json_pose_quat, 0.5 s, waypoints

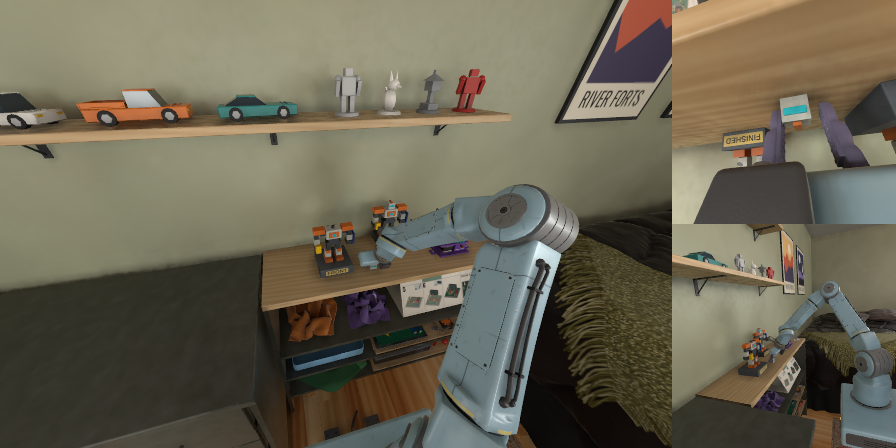R 585 -122 22, 50 -2 -86, 2 100 -1, 35. Base. Camera 27 164 586, 81 -20 -55, -23 -97 0
{"arm": {"position": [0.585, -0.122, 0.022], "rotation": [0.260, 0.007, 0.966, -0.006], "gripper": 0.035}, "base": [0.000, 0.000, 0.000]}

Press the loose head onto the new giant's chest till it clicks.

{"arm": {"position": [0.586, -0.121, 0.022], "rotation": [0.261, 0.007, 0.965, -0.006], "gripper": 0.016}}
